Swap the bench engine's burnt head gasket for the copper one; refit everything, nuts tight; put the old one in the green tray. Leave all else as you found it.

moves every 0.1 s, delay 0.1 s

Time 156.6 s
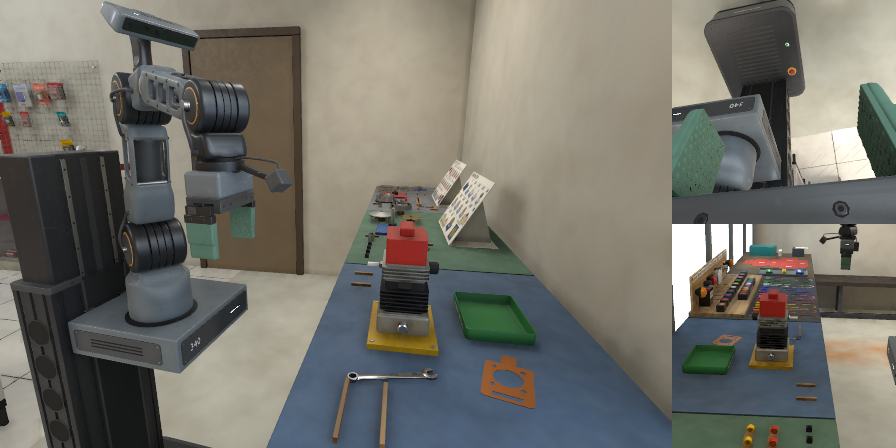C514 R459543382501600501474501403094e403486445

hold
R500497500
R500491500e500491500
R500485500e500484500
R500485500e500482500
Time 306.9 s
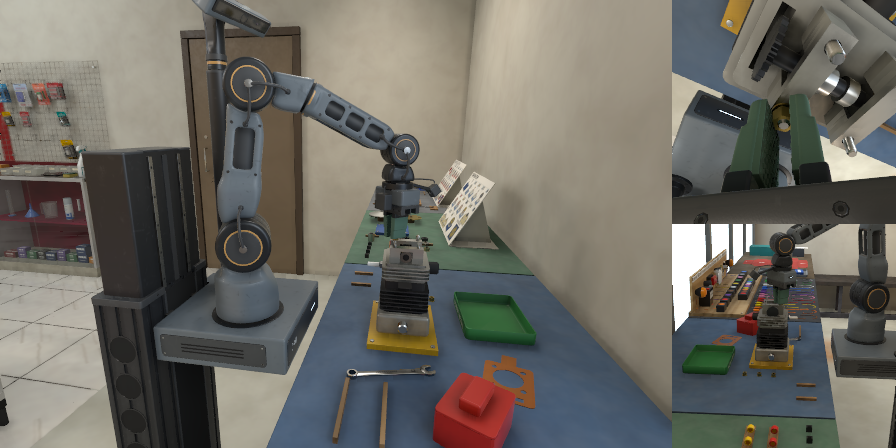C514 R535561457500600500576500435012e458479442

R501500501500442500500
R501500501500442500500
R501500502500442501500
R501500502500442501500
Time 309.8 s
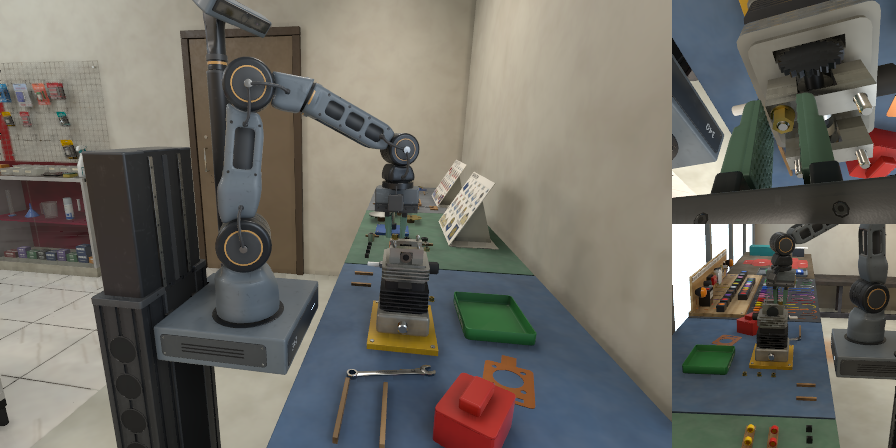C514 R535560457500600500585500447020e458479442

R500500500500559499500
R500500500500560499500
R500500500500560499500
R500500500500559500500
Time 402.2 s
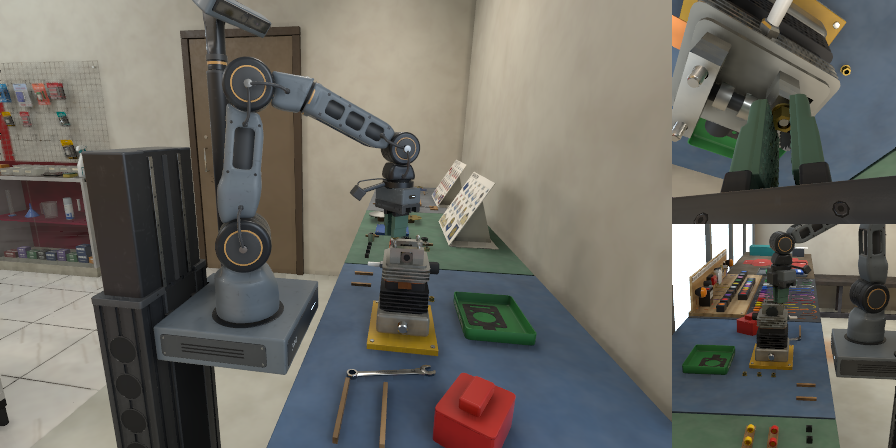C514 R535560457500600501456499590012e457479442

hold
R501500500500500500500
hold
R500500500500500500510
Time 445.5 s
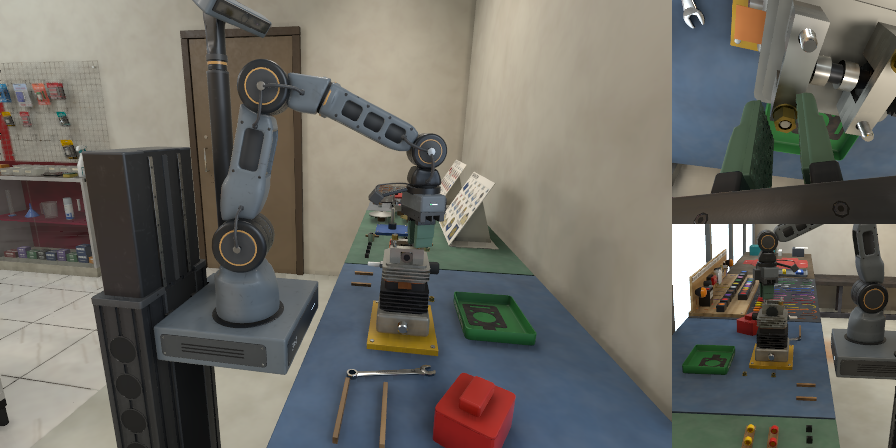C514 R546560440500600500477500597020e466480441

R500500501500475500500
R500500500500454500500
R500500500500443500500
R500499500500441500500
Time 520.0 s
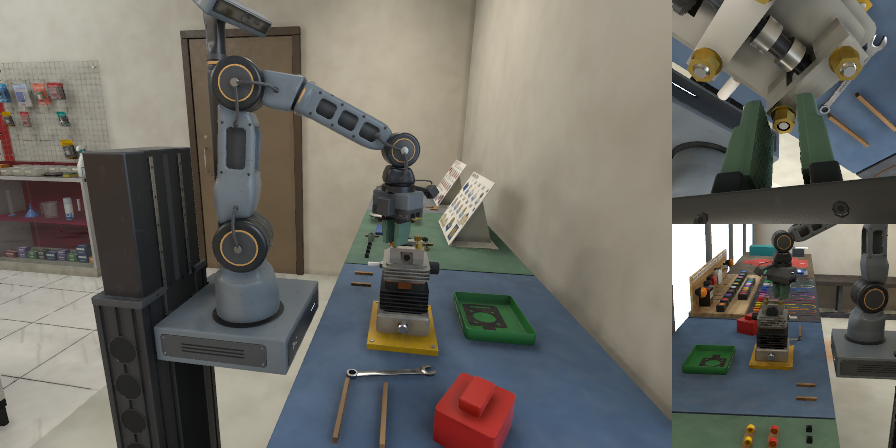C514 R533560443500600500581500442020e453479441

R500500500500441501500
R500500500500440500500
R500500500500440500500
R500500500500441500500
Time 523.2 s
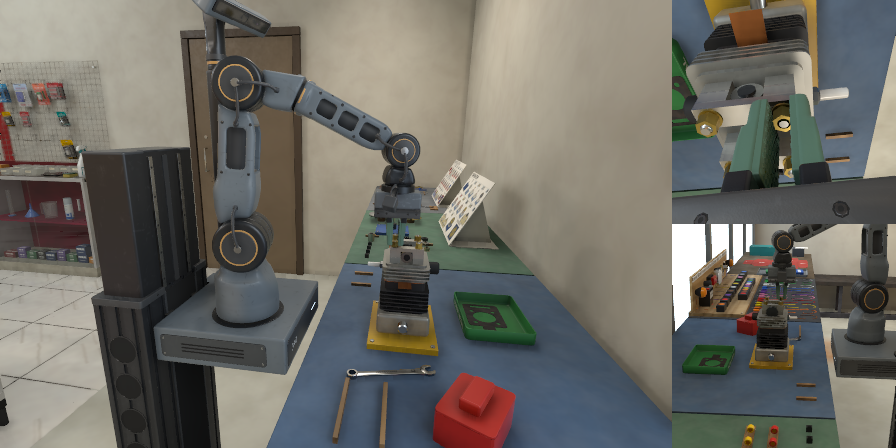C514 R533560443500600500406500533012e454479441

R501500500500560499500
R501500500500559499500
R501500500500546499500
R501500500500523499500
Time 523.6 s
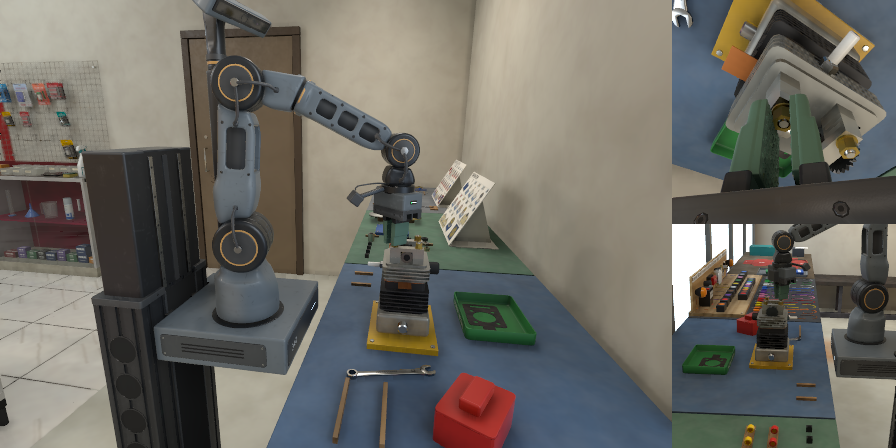C514 R533560443500600500463500593012e454479441

hold
hold
R501500500500500500510
R501500500500500500508
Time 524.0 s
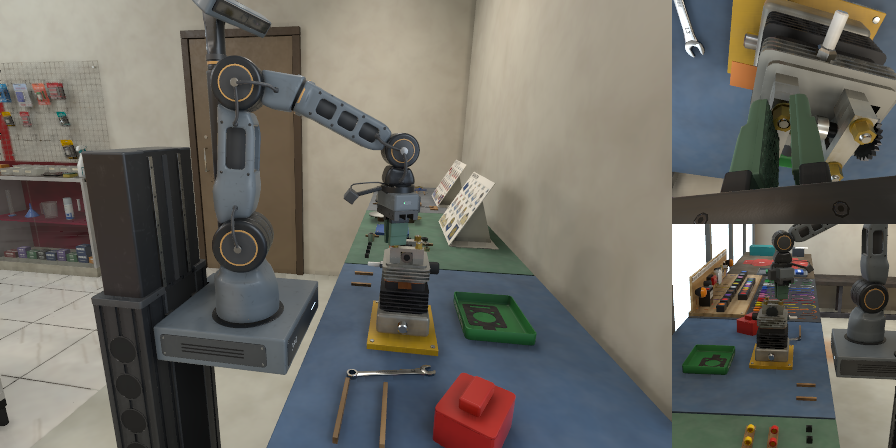C514 R533560443500600500474500597012e454479441

hold
hold
hold
hold
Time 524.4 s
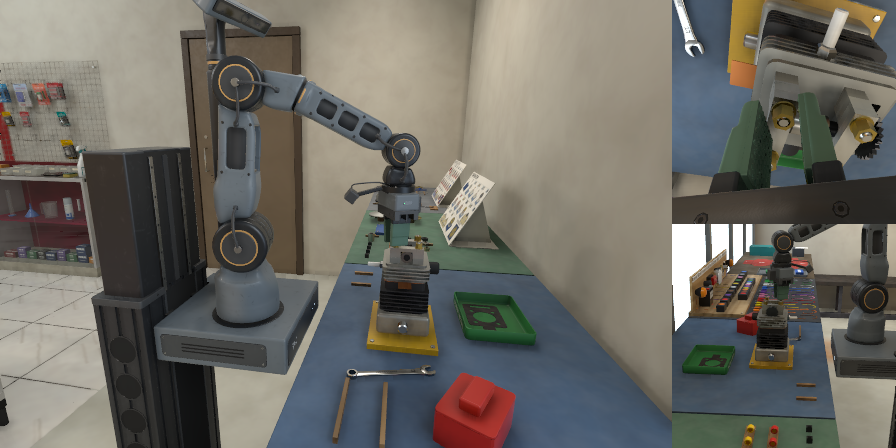C514 R533560443500600500474500597020e454479441

R499500500500496500500
R500500500500475500500
R500500500500453500500
R500500500500443501500
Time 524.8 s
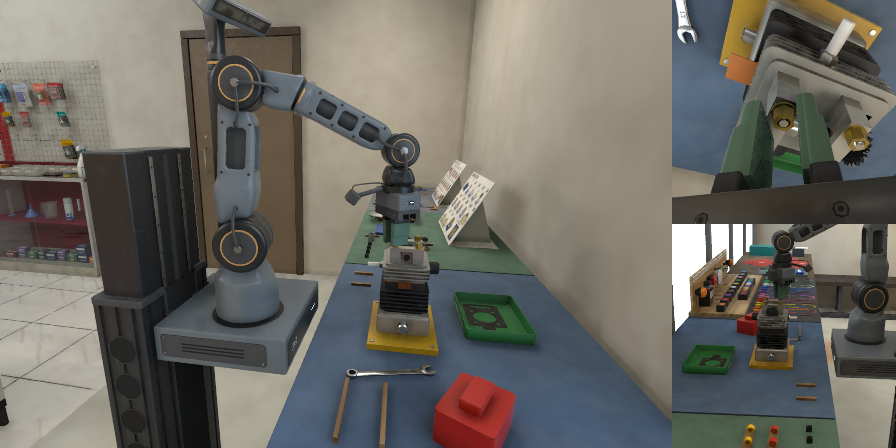C514 R533560443500600500434500575020e454479441

R500500500500441501500
R500500500500441500500
R500500499500441500500
R500500499500441501500
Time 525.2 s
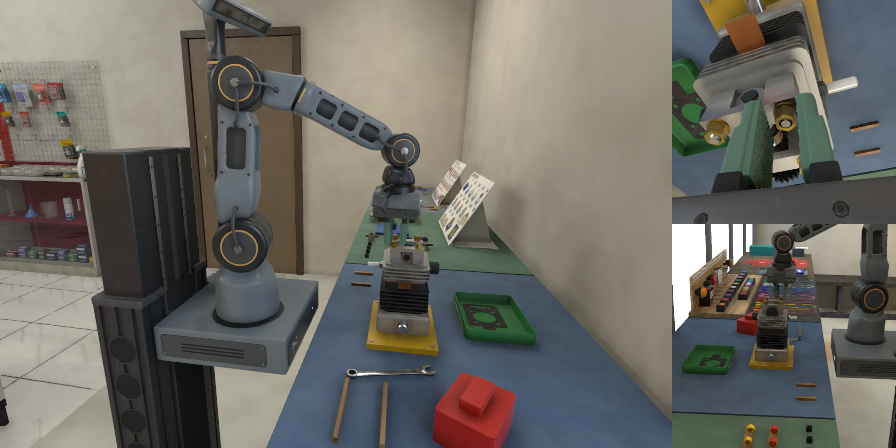C514 R533560442500600500400500498020e454479441

R500500500500441501500
R500500500500441501500
R500499500500440500500
R500500500500440500500
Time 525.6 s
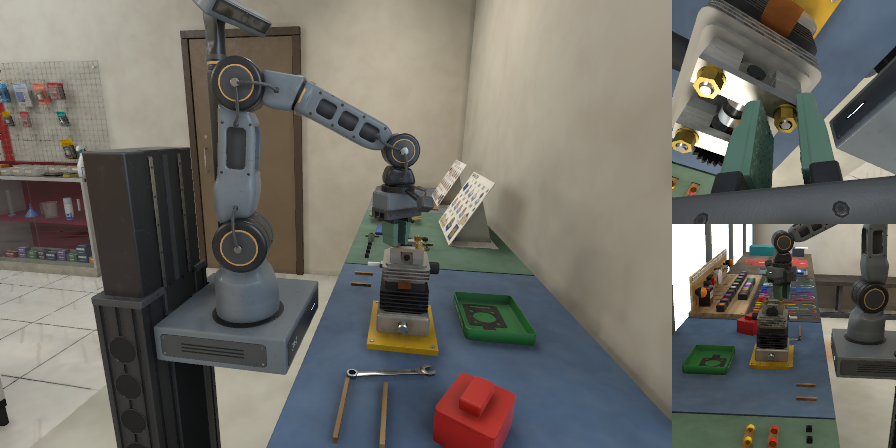C514 R533560443500600500429500430020e454479441

R500500500500441501500
R500500500500441501500
R500500500500441500500
R500500500500441500500
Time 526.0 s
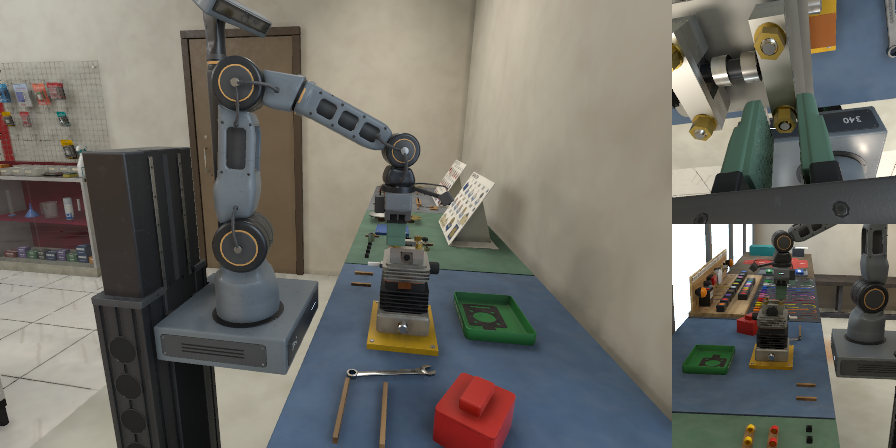C514 R533560443500600500519500402020e454479441

R500500500500441501500
R500500500500441501500
R500500500500440500500
R500500500500440500500
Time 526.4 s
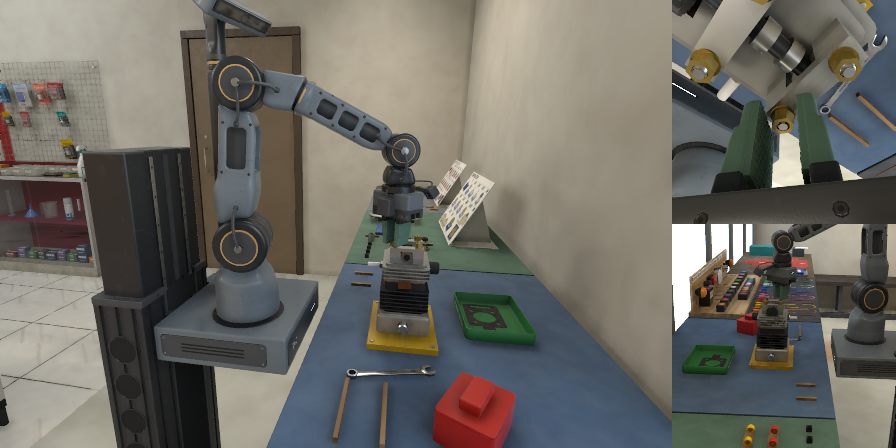C514 R533560443500600500582500442020e454479441

R500500500500441500500
R500500500500441500500
R500500500500441500500
R500500500499441501500
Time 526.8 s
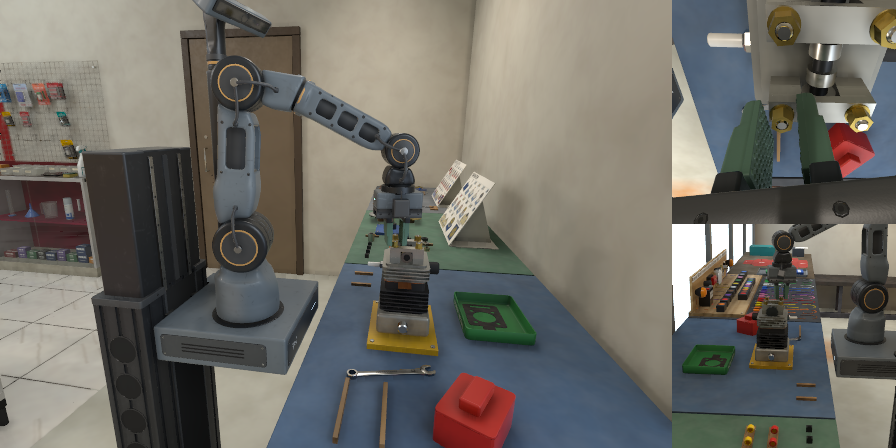C514 R533560443500600501597499525020e454479441

R500500500499445501480
R500500500500465500500
R500500499500487500500
R500500499500498500500
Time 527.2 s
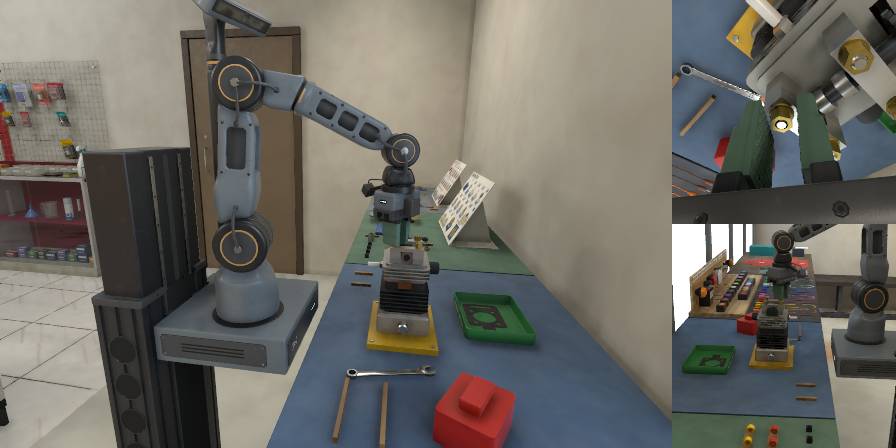C514 R533560442500600500571500571017e454479441

hold
hold
R500499501500504500500
R500500501500524500500
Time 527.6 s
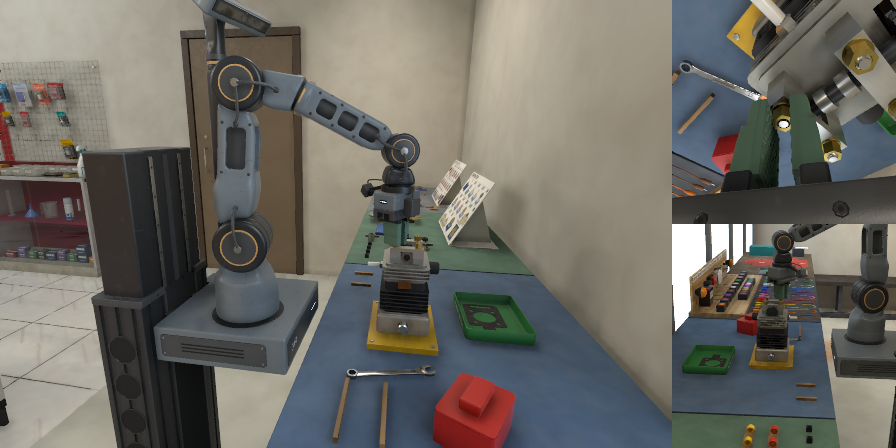C514 R533560442500600500575500566012e454479441

R501500501500546499500
R501500501500557499500
R501500501500560499500
R501500501500560499500
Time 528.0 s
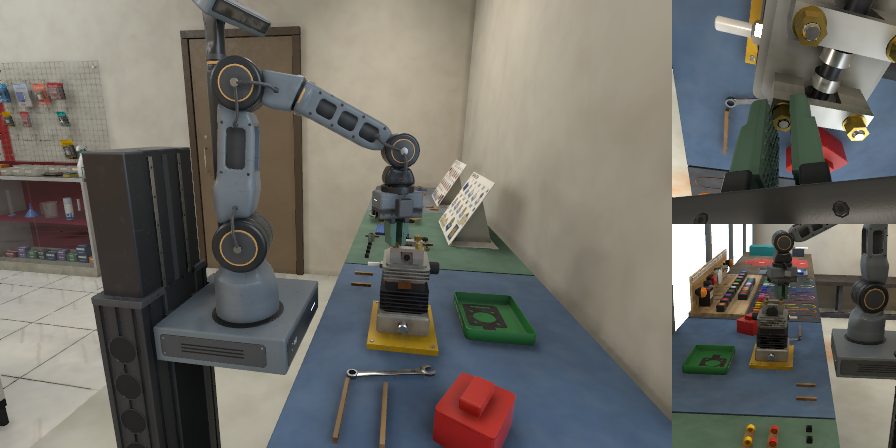C514 R533560442500600500600500491012e454479441

R501500501500560499500
R502500501500560499500
R502500501500560499500
R502500501500560498500
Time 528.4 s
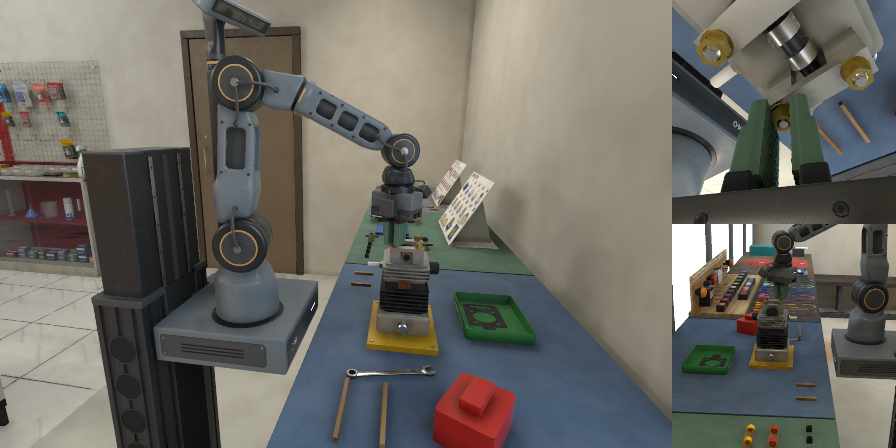C514 R532560442499600500557500418012e454479441

R502500501500560498500
R502500501500560498500
R502500500500560499500
R502500500500560499500
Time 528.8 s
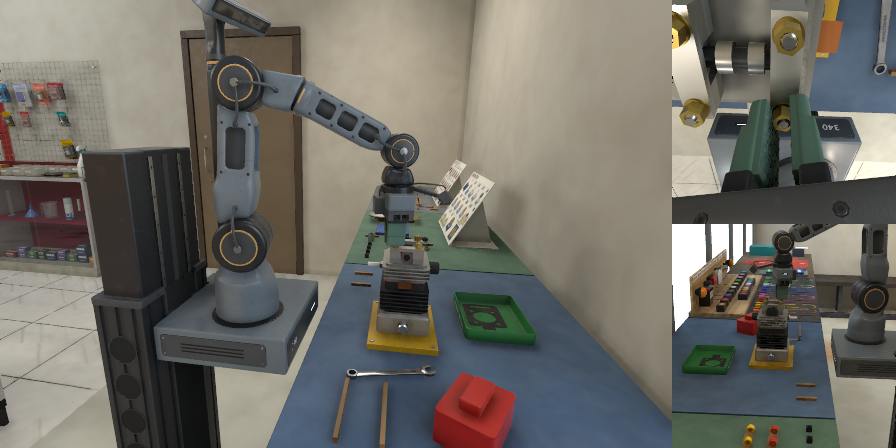C514 R532560443500600500485500401012e454479441

R502500500500560499500
R502500500500560499500
R502500500500560498500
R502500499500560498500
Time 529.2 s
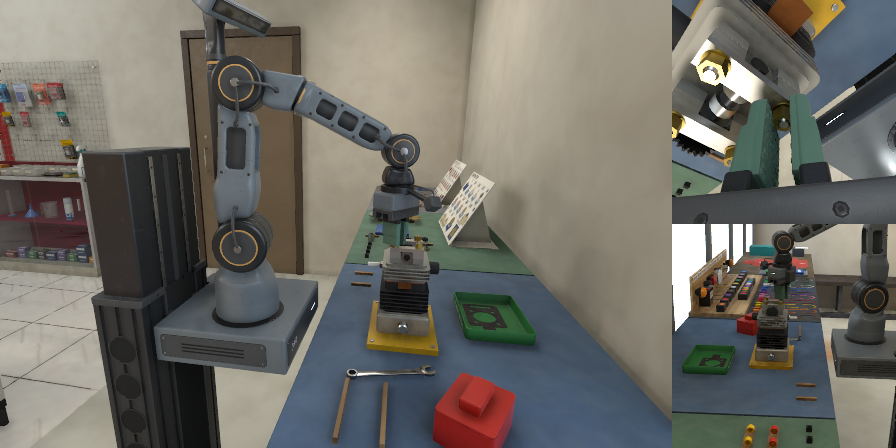C514 R532561443500600500414500448012e454479441

R502500499500560499500
R502500499500561499500
R501500499500561499500
R501500499500560499500
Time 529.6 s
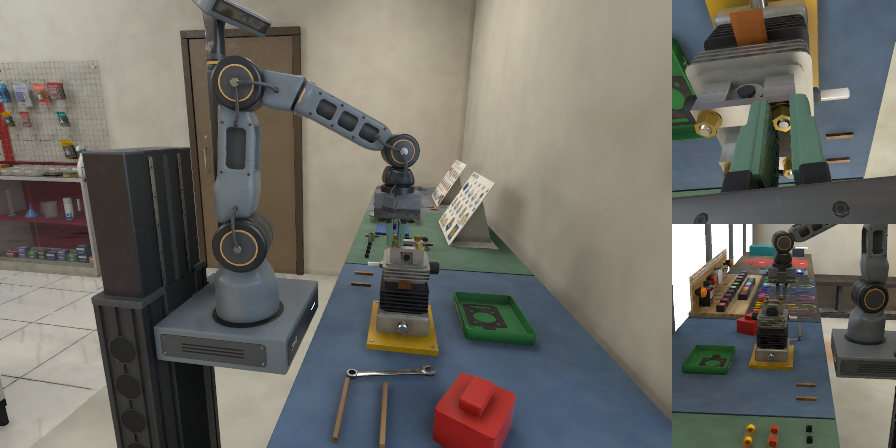C514 R533561443500600501406500533012e454479441

R501500499499560499500
R501500499499560499500
R501500499500555499500
R500500500500535499500
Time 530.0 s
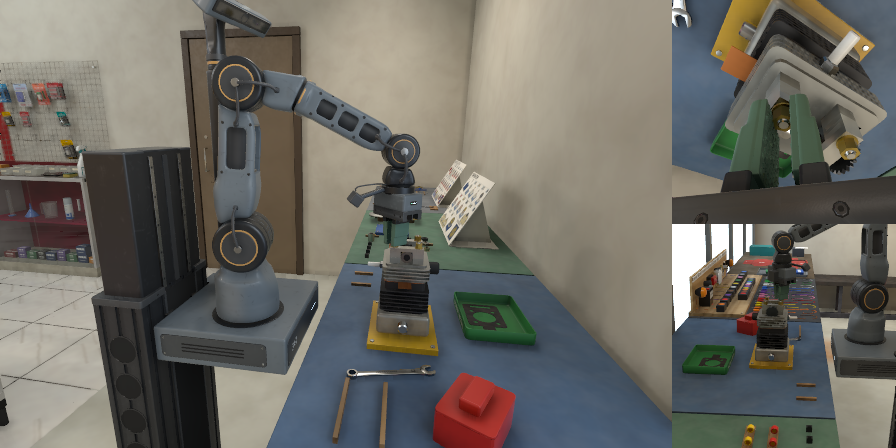C514 R533561443500600500469500595012e454479441

hold
R500500500500502500500
hold
R500500500500500500510
R500500500500500500508
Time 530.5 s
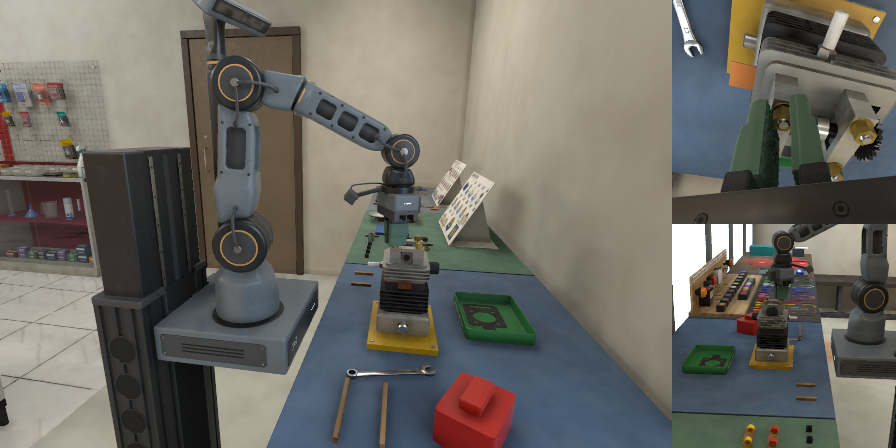C514 R533561443500600500474500597012e454479441

hold
hold
R500500500500496500500
R500500500500477500500
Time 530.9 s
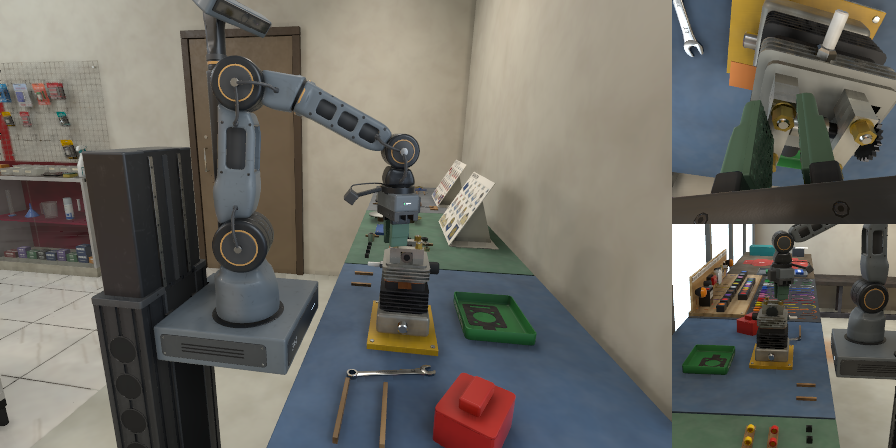C514 R533561443500600500468500595020e454479441

R500500500500456500500
R500500500500445501500
R500500499500443501500
R500500499500443500500
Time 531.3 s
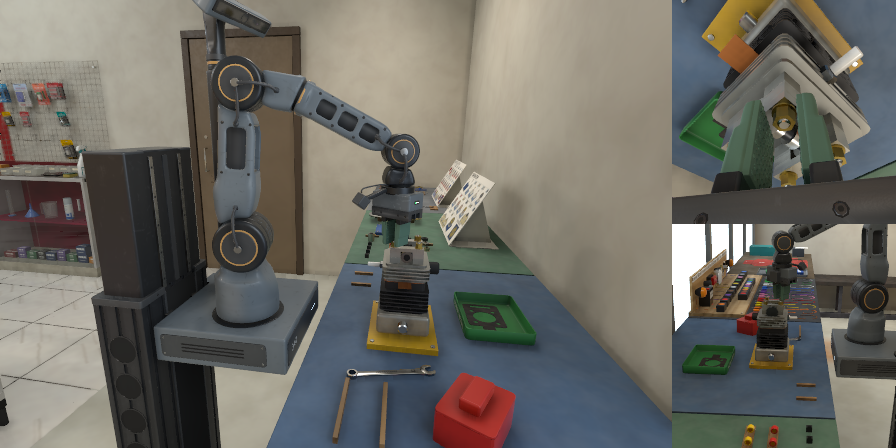C514 R533561443500600500415500553020e454479441

R500499500500443500500
R500499500500443500500
R501500500500443501500
R500500500500443501500
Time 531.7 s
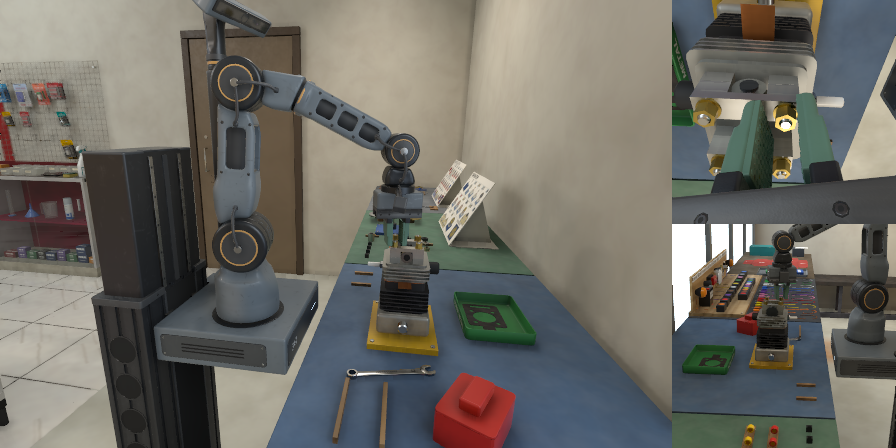C514 R533560443500600500407500463020e454479441

R500500500500443500500
R500500500500443500500
R500500500500443500500
R500500500500443501500
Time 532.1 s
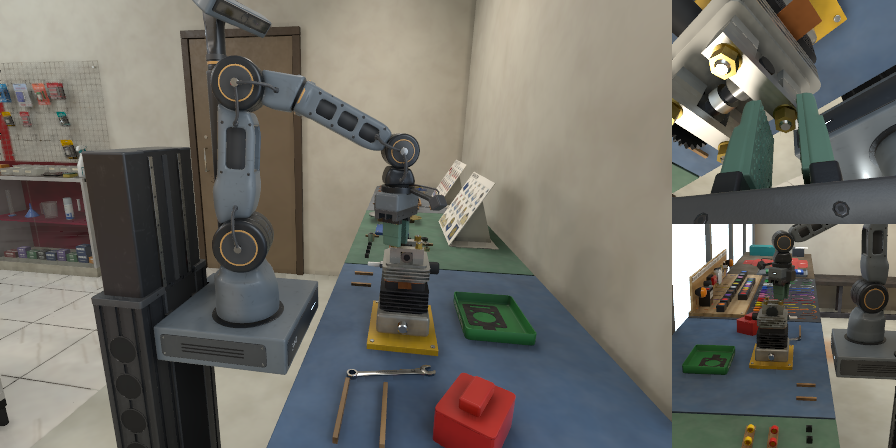C514 R533560443500600500456500410020e454479441

R500500500500444501500
R500500500500444500500
R500500500500443500500
R500500500500443500500
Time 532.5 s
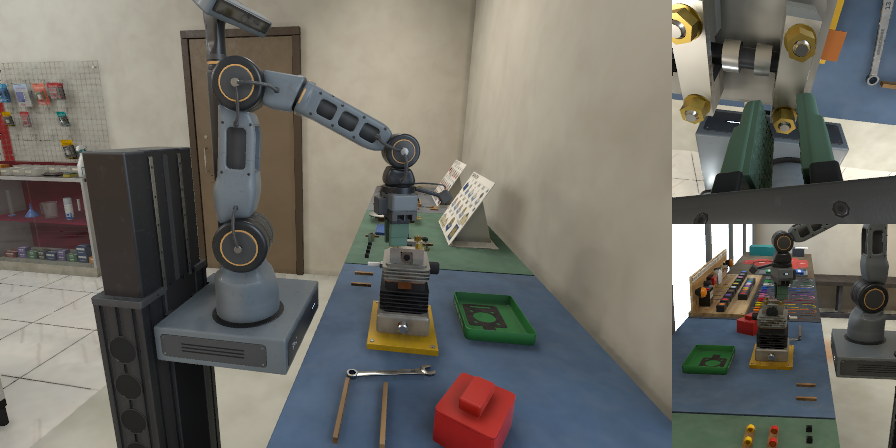C514 R533560443500600500537500407020e454479441

R500500500500443500500
R500500500500443500500
R500500500499447501480
R500500500499466501500
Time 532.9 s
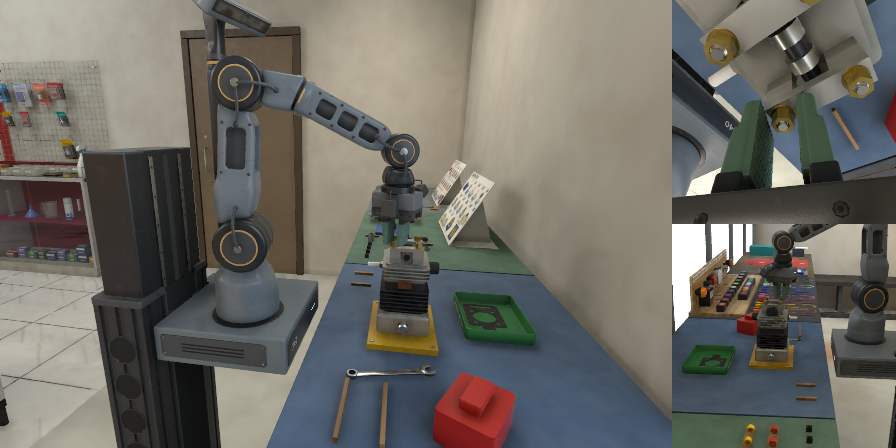C514 R533561443500600500595500470020e454479441

R500500500500487500500
hold
hold
hold
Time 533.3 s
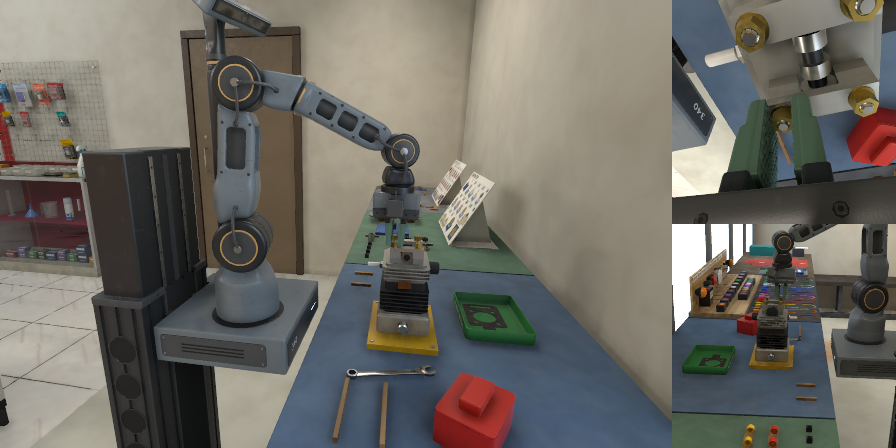C514 R533561443500600500597500475012e454479441

R501500499500504500500
R501500499500523500500
R501500499500544499500
R501500499500555499500
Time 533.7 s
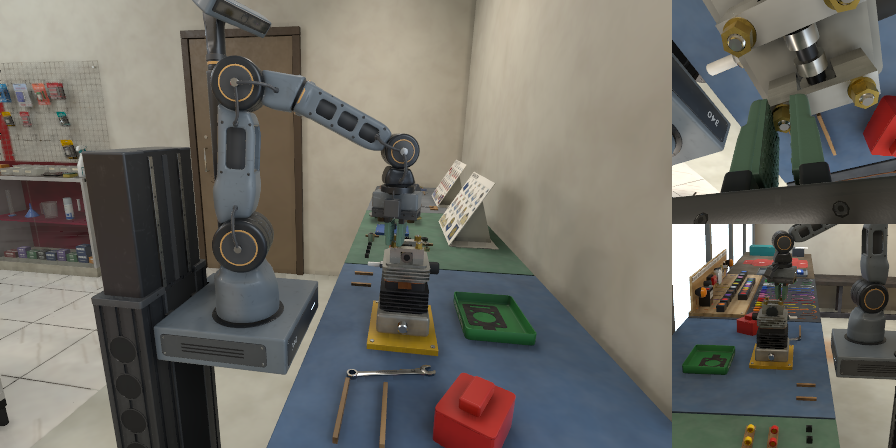C514 R533561443500600500584500446012e454479441

R501500500500557499500
R501500500500556500500
R501500500500555499500
R501500500500555499500
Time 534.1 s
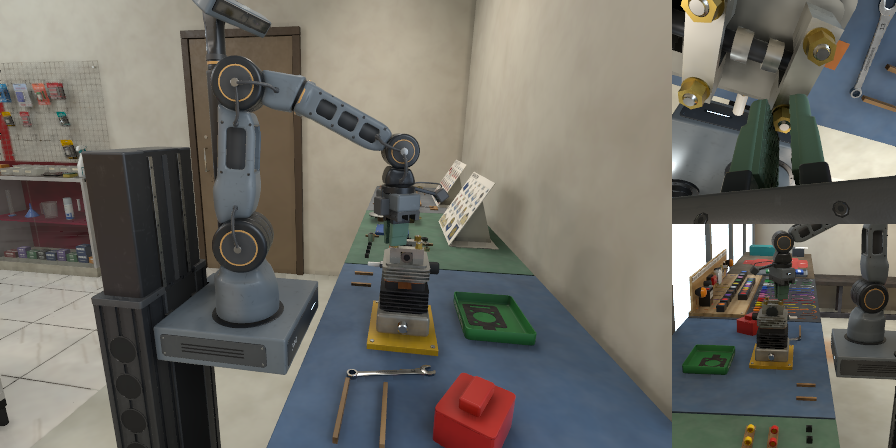C514 R533561443500600500507500400012e454479441

R501500500500555499500
R501500500500554499500
R501500500500553499500
R501500500500553499500
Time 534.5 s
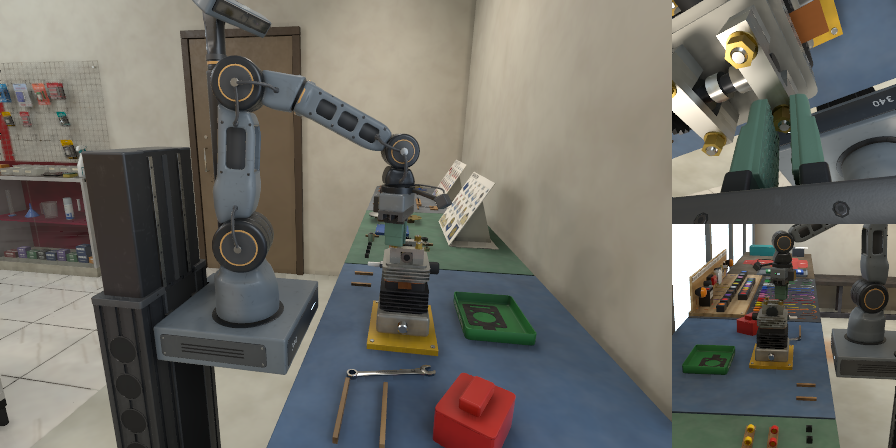C514 R533561442500600500434500425012e454479441

R501500500500553499500
R501500501500552499500
R501500501500551499500
R501500501500551499500
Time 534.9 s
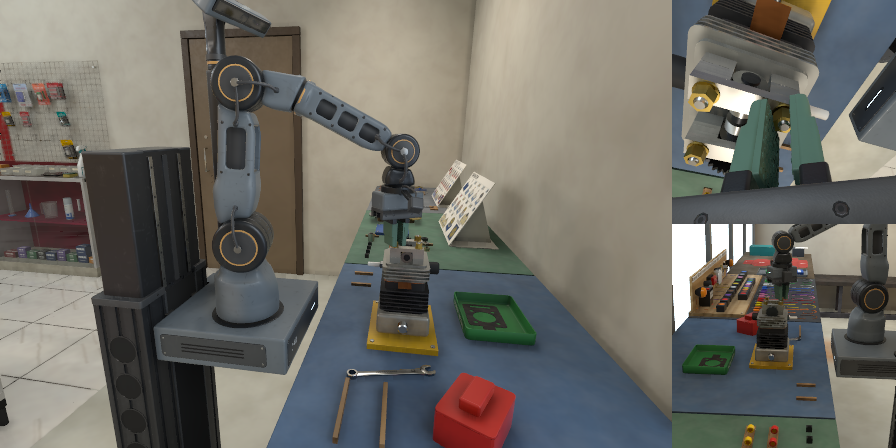C514 R533561442500600500400500491012e454479441

R501500501500550499500
R501500501500548499500
R501500501500547499500
R502500501500545499500
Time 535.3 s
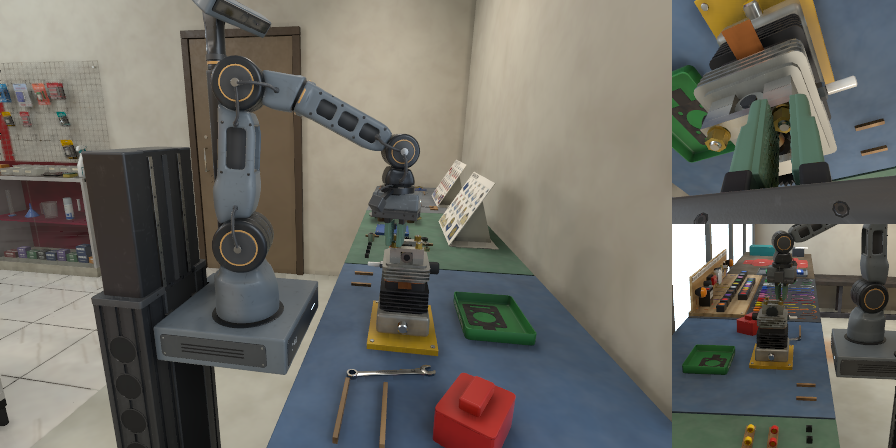C514 R532561442499600500414500551012e454479441

R502500501500542499500
R502500501500538499500
R502500500500532499500
R502500500500520499500
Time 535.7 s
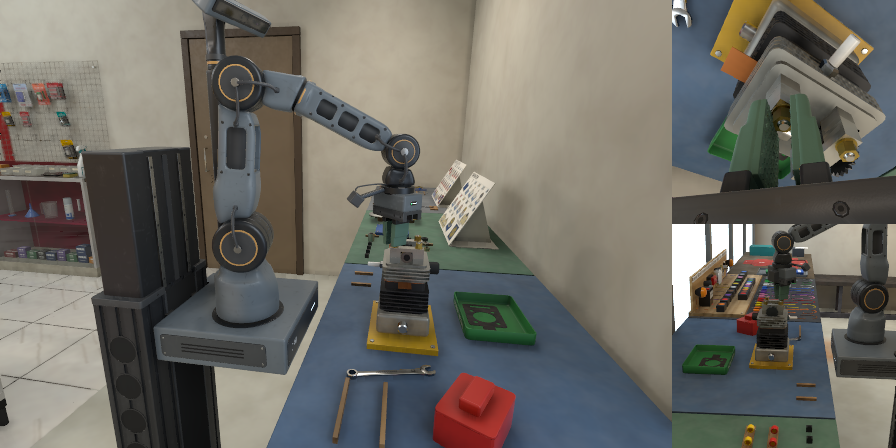C514 R533561443500600500456500590013e454479441

R501500500
hold
hold
R500500500500500500512
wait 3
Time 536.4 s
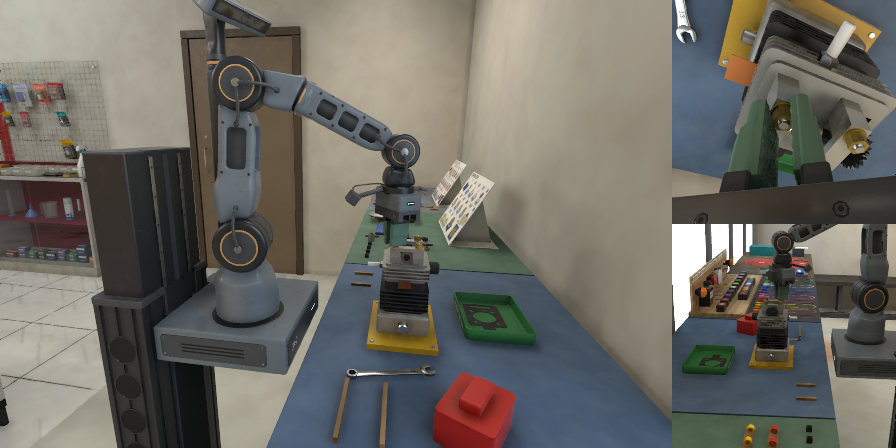C514 R533561443500600500459500591013e454479441

hold
hold
hold
hold
R500492500
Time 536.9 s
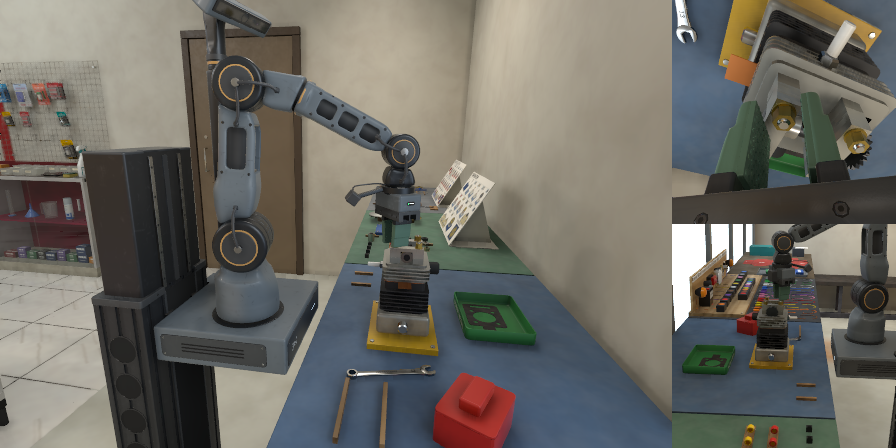C514 R533560443500600500459500591025e454479441

R500484498500498500500
R497486487500485500500
R494495475500469500503
R493504466500459500500
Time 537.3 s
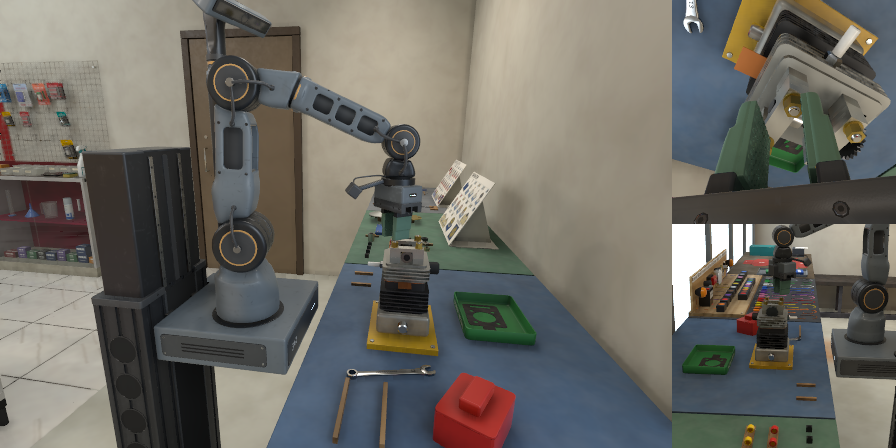C514 R531556435500600500434500575025e451479441

R492511462500455500505
R492515460500452501500
R491518460500451501506
R492521463500451500500
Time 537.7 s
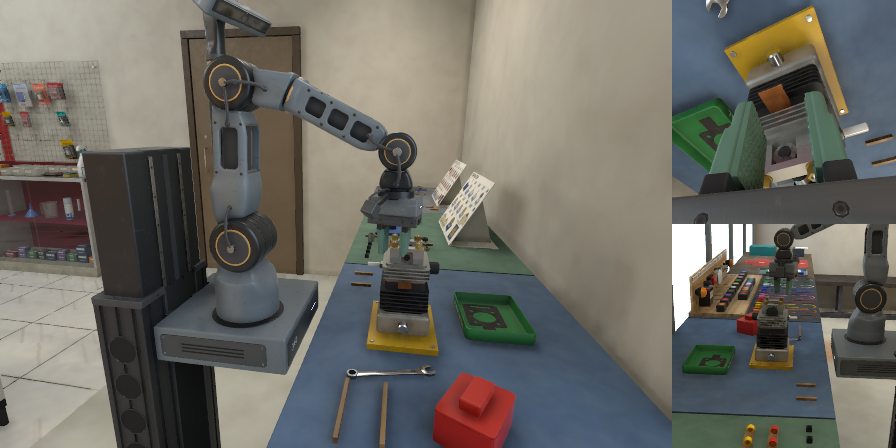C514 R528562421500600501403500524031e452479440

R493524468500451500500
R495528473499451500500
R496532478499451500503
R497535483500450501500
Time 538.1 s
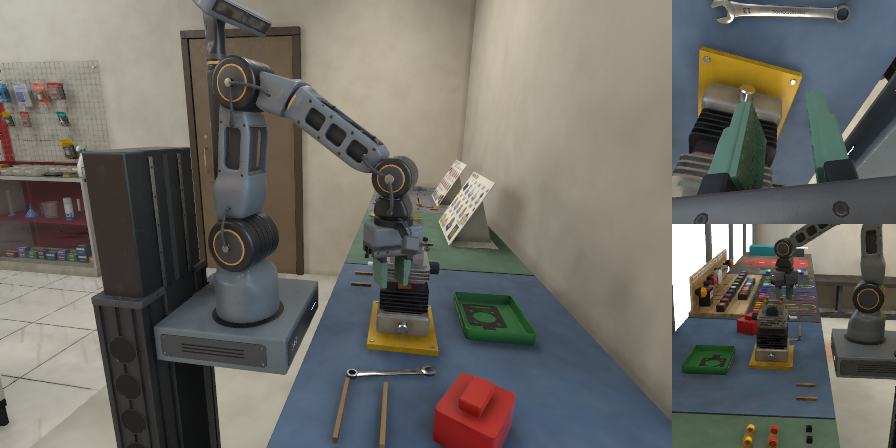C514 R526574409501600500411501454034e459479438

R498537487500450501500
R499541492500451500500
R499543496500451499500
R500545499500451500500
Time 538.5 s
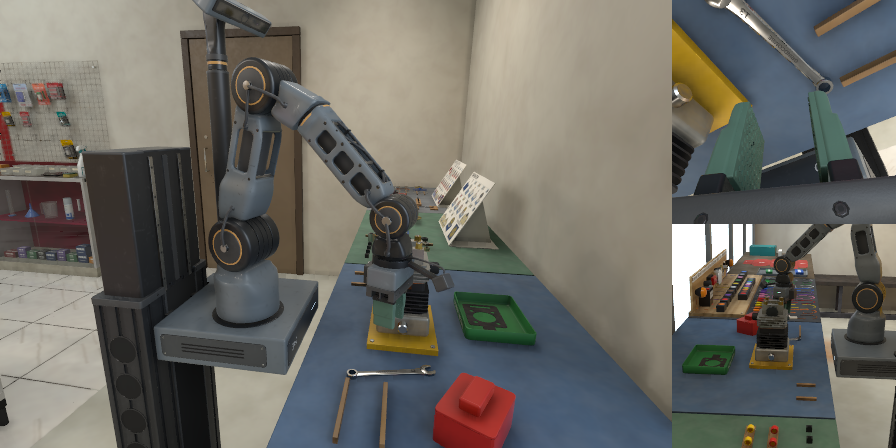C514 R525591405500600501464501407034e470482432

R501543500500454500500
R500527500500471500500
R499509500499489499500
hold
